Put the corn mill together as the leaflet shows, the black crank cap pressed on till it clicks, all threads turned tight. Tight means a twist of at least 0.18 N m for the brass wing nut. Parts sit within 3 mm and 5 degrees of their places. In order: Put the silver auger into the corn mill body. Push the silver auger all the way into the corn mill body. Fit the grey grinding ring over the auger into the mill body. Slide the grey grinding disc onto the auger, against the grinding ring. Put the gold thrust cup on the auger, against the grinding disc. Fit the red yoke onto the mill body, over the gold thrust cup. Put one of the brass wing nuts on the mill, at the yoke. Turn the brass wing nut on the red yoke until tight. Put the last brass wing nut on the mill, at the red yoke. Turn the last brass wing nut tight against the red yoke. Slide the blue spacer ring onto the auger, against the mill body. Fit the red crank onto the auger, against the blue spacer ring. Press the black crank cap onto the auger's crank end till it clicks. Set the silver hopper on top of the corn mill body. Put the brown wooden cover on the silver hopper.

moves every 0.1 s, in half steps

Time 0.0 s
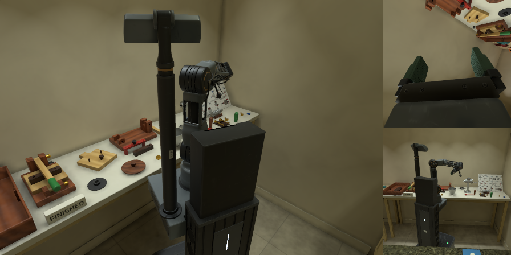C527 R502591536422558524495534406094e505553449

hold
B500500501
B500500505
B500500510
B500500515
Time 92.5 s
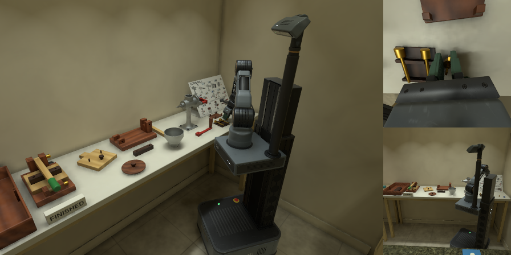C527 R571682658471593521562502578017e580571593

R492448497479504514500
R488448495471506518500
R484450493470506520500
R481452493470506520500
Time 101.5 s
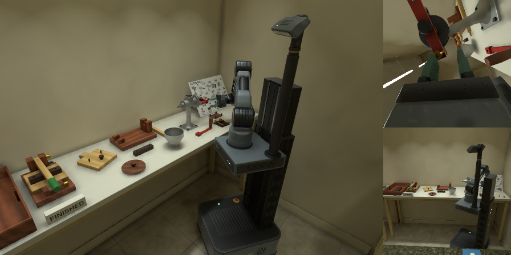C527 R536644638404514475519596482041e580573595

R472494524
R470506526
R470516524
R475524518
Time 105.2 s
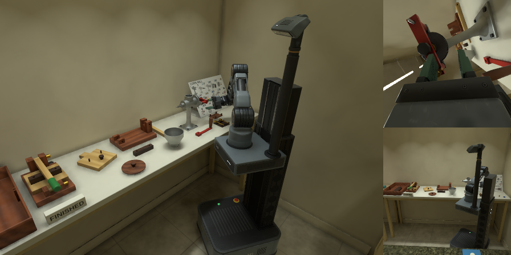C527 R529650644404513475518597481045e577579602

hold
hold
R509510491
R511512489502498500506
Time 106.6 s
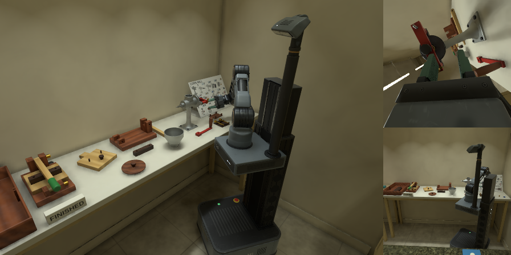C527 R536651650405521476525596487048e580581603

R559510545524504474494
R565512545524504472500
R569514543524504472500
R573514544524504472500
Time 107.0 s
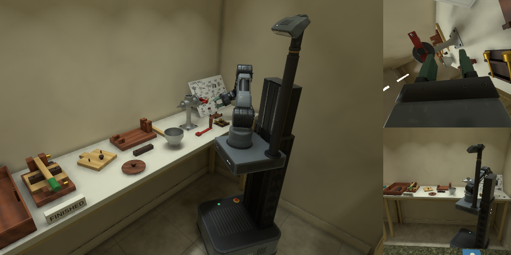C527 R551654660412544485544590503044e585580602

R577514542524504472500
R577518540524502472500
R579518540524502472500
R579518538524504472500
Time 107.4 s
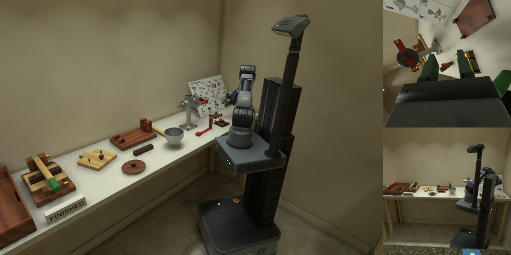C527 R568657669423564497563576518042e590580601

R579520536524504472500
R578520534524504472500
R576520534524504472500
R570522529524504472500
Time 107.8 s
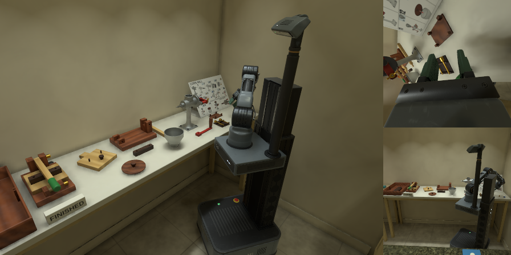C527 R586662677439578512578556528042e594581601

R566522527524504472500
R562522525524504472500
R556522522524504472500
R549522520524504472500
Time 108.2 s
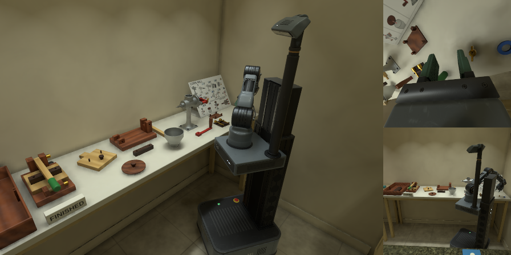C527 R600667682458586529588532534042e596581600

R541522517524504472500
R531522514524504472500
R521520510522502474500
R512516505515502481500
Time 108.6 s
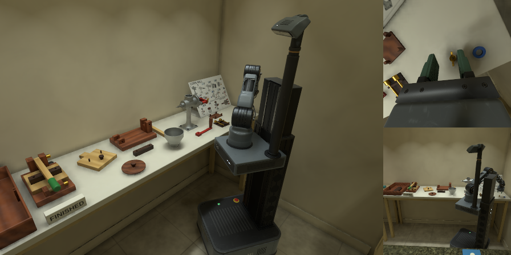C527 R608672686477586545593507535042e596579598

R506510502511502489500
hold
R500500500500500498500
hold
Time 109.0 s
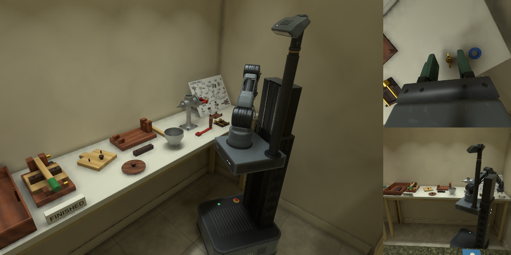C527 R608673686482585549594500535042e595579598

hold
hold
R498518500502500500500
R498536500504500502500
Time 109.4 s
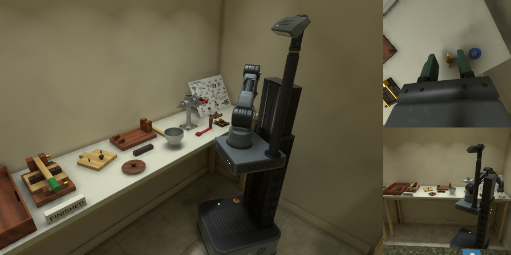C527 R608674686482585550594500535042e595580599

R500544500
R500540500
R500530500
R500520500
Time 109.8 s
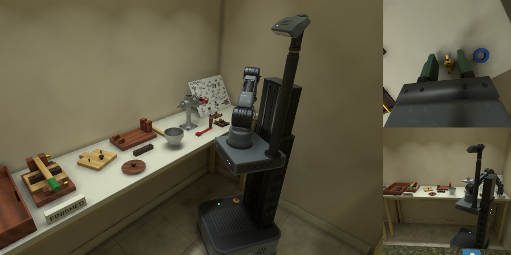C527 R608683686481584551594500535042e597584602

R500512500
hold
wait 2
R500500500500500500460
R500500500500500500460
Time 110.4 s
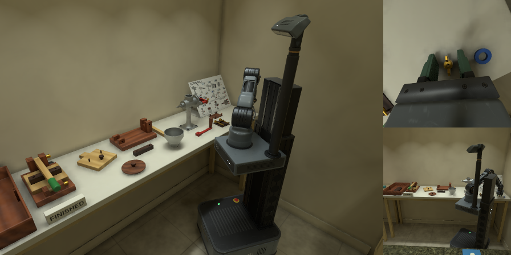C527 R608684686481584551594500535042e597585603

R500500500500500500460
R500500498500500500462
hold
R500498500
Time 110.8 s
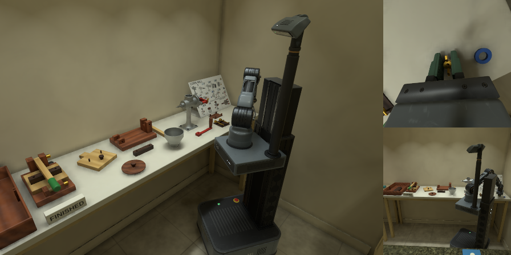C527 R608684686481584551594500535018e597585603

hold
hold
R498492500498500502500
R498478500496500506500
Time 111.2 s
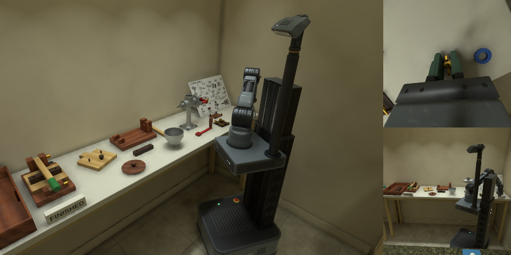C527 R608684686481584550594501535018e597585602

R492470499491498513500
R480470496482498521500
R468470496476498524500
R456468495476496526500
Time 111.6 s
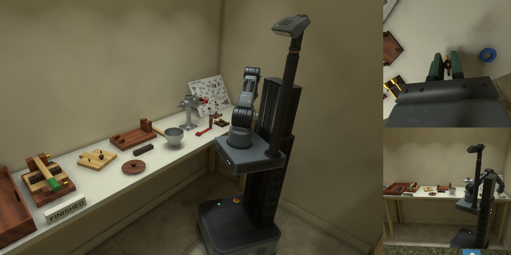C527 R604677686468586540592518535018e597584602

R444466496476496528500
R434464497476496528500
R426462496478496528500
R418460494478498528500
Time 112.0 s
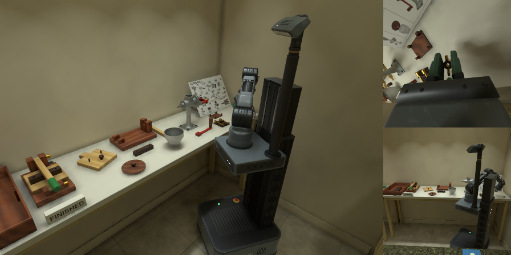C527 R590669685449583523584543531018e594585603

R410458493478498526500
R404458493476496526500
R402458491476496528500
R401460488478496528500
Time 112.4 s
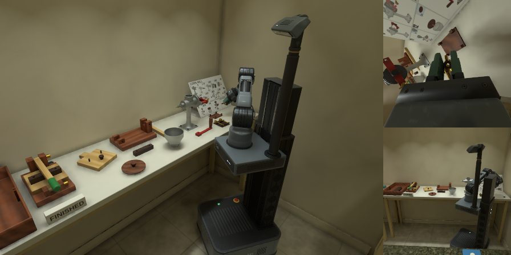C527 R569660683432573507573565523018e588585605

R399462488478496528500
R399462486476496528500
R399462482476498528500
R401464480478498528500
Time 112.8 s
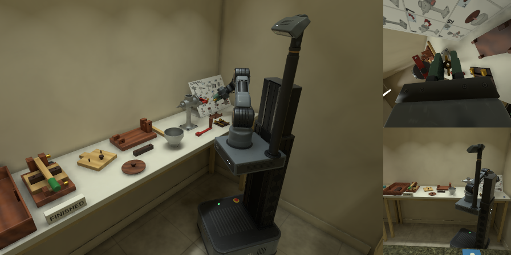C527 R546651680418557493556582511018e581586607

R403466479478496528500
R410470475476496528500
R418474472476498528500
R424478468478498528500
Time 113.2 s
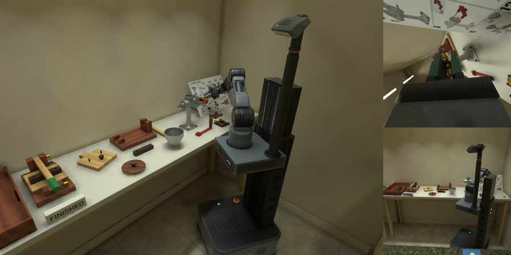C527 R526644674408536483537593497018e574587608

R434482469480498527500
R448486470480498523500
R466492473485498517500
R479496482491498511500
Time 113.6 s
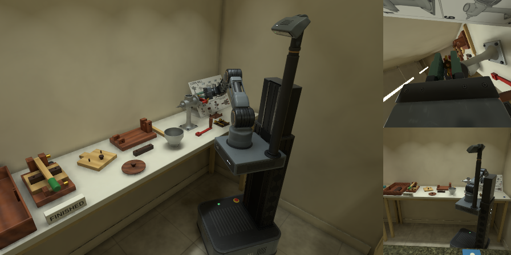C527 R514641668404517477521596484018e569588608

R491498491496498506500
hold
hold
hold
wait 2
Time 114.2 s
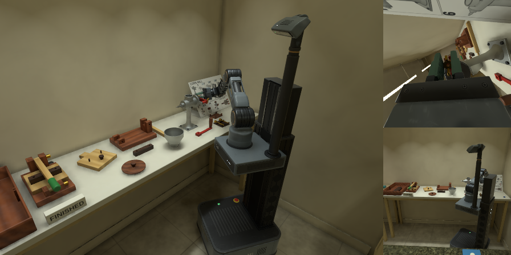C527 R512641667404514476519597482018e569588608

R494500494500500502500
R489500489500498502500
R487500487
R491500489
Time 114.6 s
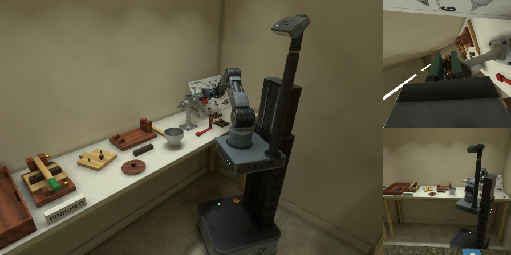C527 R510641665404513475518597482018e568587608

R493500491
R493500491
R493498491
R493498491
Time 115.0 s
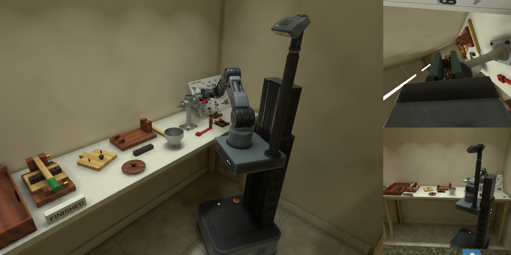C527 R509641663404513475518597482018e567586607

R493500491
R492502493
hold
hold
R496500498500500500524
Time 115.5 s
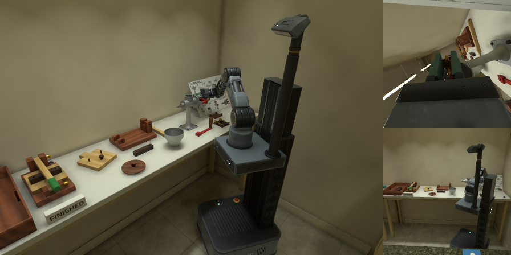C527 R508641662404513476518597482018e566586606

hold
hold
hold
hold
R500500500
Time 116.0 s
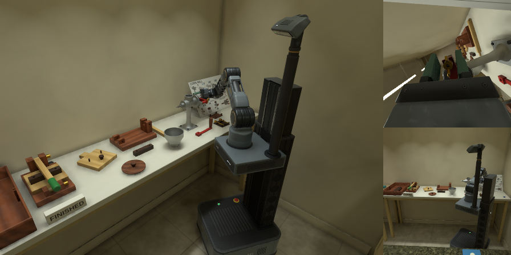C527 R507641662404513475518597482039e566585606

hold
hold
R504504506
R507512515
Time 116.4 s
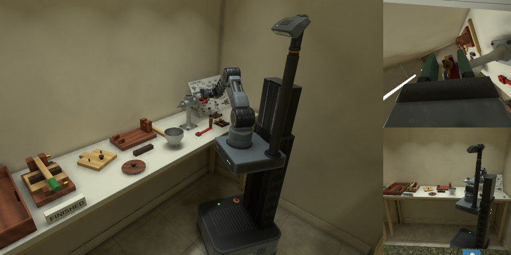C527 R508641662404513475518597482042e566586606

R504518522
R494520524
R489524519
R489528511
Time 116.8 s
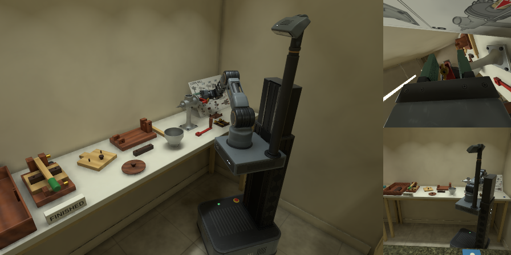C527 R507646667404513475518597482042e566592610

R498528502
R507526492
R515522483500500500500
R524514476
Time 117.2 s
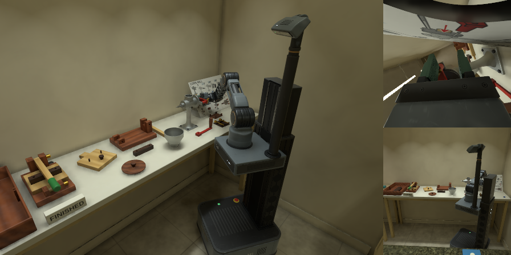C527 R508651666404513475518597482042e566594611

R526504472
R528492472
R526484474
R520474479
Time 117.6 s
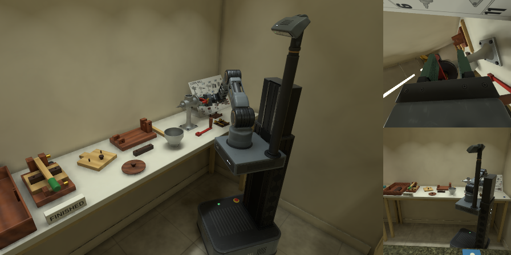C527 R514650660404513476518597482042e569589609

R511470489
R502470498
R494472506
R487476515
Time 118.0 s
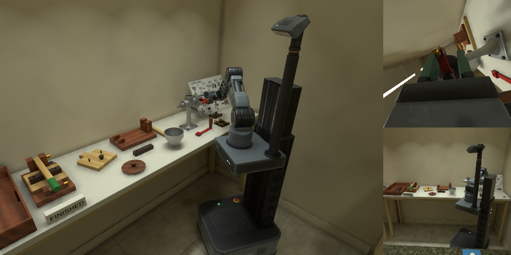C527 R515645659404514475518597482040e569585606

R478482520
R472492524
R470508526
R468518524
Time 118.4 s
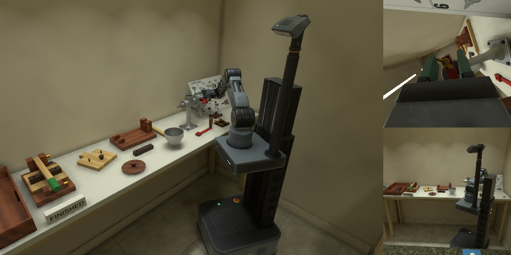C527 R510643664404513475518597482041e567588608

R475524518
R485530511
R498530504
R506528494
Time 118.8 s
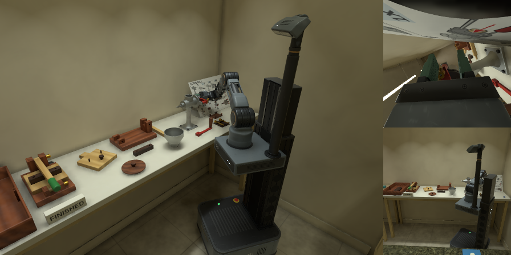C527 R506648667404513475518597482042e565594611

R515524485
R522516478
R524504474
R526494472
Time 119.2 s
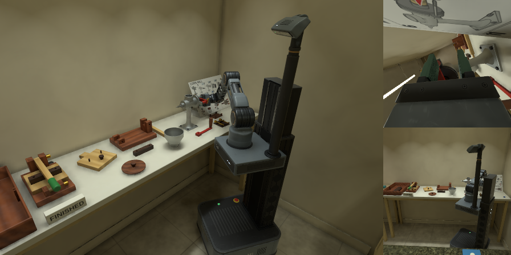C527 R511652663404513476518597482042e567592610

R526484472
R522476478
R513472487
R504470496
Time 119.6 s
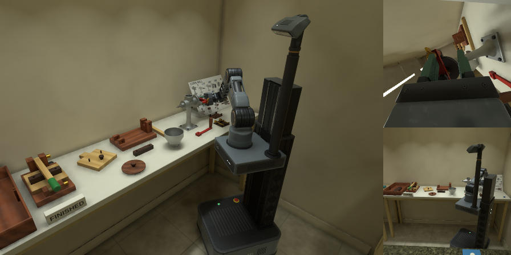C527 R515648658404513476518597482041e570586607

R496470506
R487474513
R478482520
R472494524
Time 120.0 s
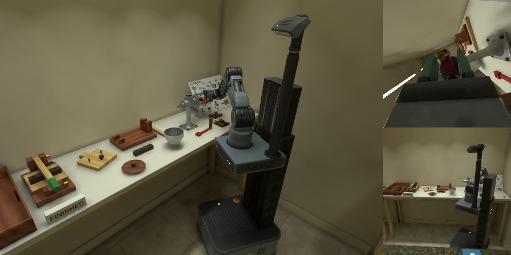C527 R513642661404513475518597482041e569585606

R468506526
R468516524
R475524518
R485530513
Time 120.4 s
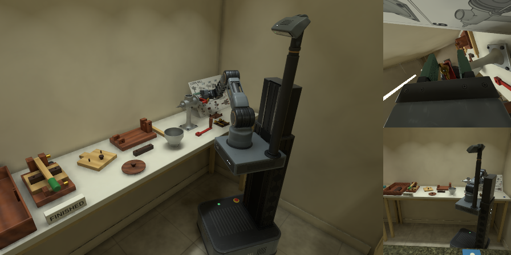C527 R507645666404513475518597482042e566591610

R496530506
R504528496
R513524487
R522516478
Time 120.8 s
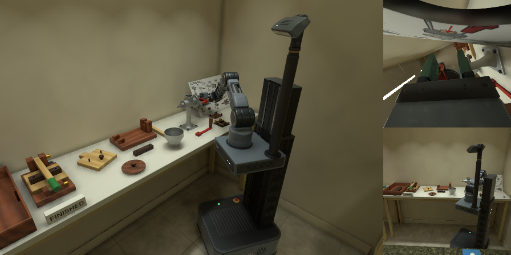C527 R508651666404513475518597482042e566594611

R526506474
R526496472
R526486472
R522476478
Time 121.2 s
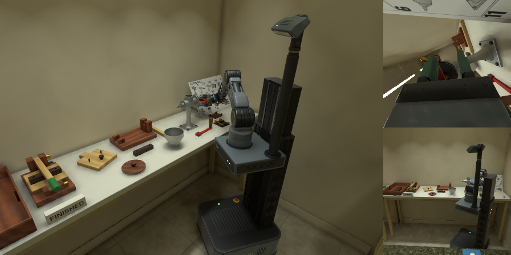C527 R513651660404513476518597482042e569589609

R513472487
R506470494
R498472504
R487474511
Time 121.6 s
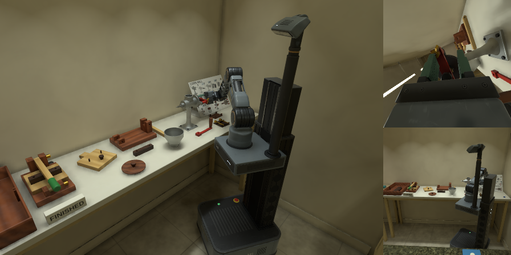C527 R515645659404513475518597482041e569585606

R479480518
R472492524
R468504524
R468516522
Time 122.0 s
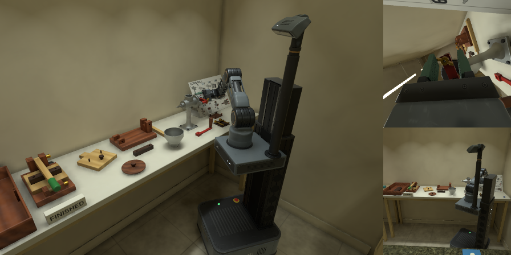C527 R511642663404513475518597482041e567587608

R471524516
R475530506
R484530501
R494518500
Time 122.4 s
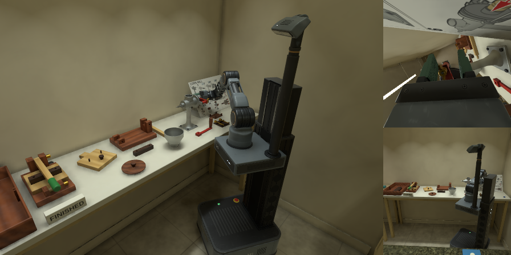C527 R506646666404512475517597482043e565592610

R498514500
hold
hold
hold
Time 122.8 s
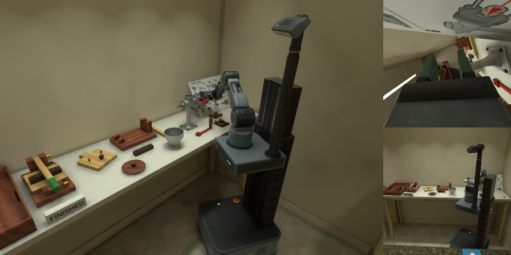C527 R506646666404512475517597482044e565592610

R509502509500500498506
R523496520500500496500
R538500531503504488500
R545504536506506478500
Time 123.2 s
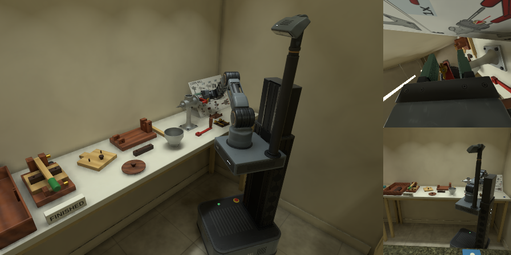C527 R511646670404516476520596483043e568593611

R555508536508508473500
R567514537508510469500
R579516536509510467500
R590518533511510467500
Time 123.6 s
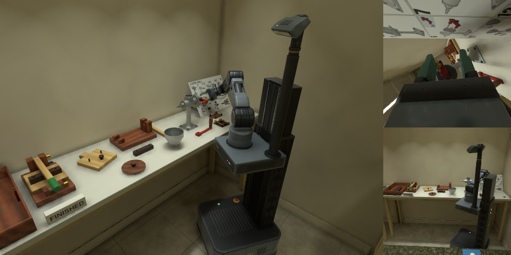C527 R526649678409539484541590486050e574591610

R598520531511510467500
R602520528510510469500
R602522524510510469500
R603522522510508469500
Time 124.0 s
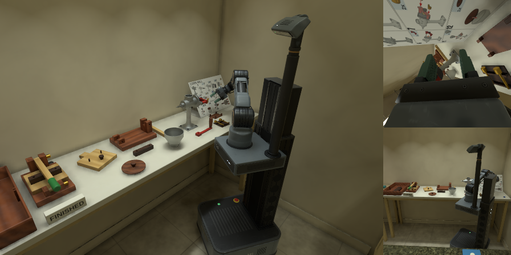C527 R549653684421561495561578489050e582590609

R603524520510508471500
R605524518510508473500
R605524516510506473500
R605526516510506471500
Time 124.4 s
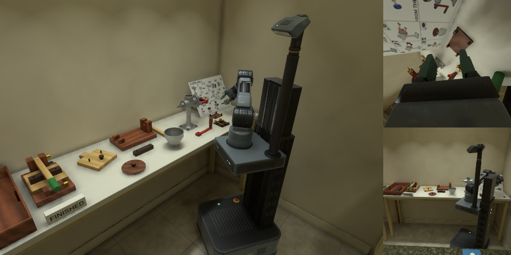C527 R572659688436577504576564491050e589590609

R605526516510506471500
R605526514512506471500
R605528512514506469500
R601530512513506467500
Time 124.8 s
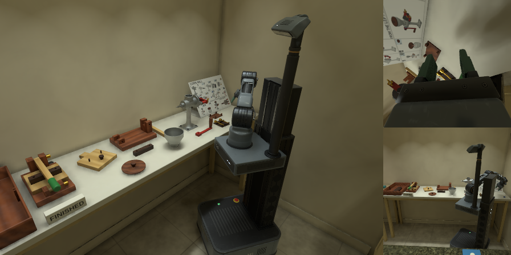C527 R596665691455588515588546492050e595592608

R597530511513506467500
R591530511515506467500
R580530508515504467500
R568530507515502467500
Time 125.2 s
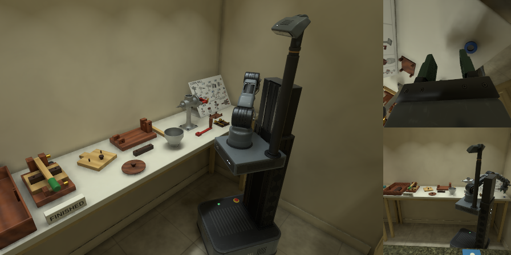C527 R617671693479595525597523491050e600593607

R552528506515502467500
R536524505514502471500
R520516504512500479500
R508510501507500486500
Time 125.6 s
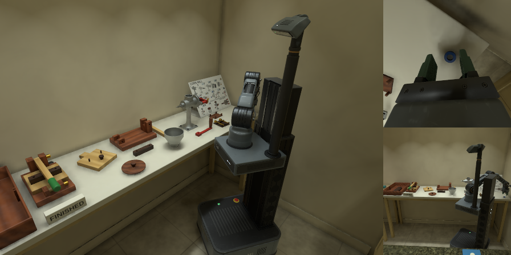C527 R626676694500594535600503492050e600591606

R500504500503500492500
hold
hold
hold
hold
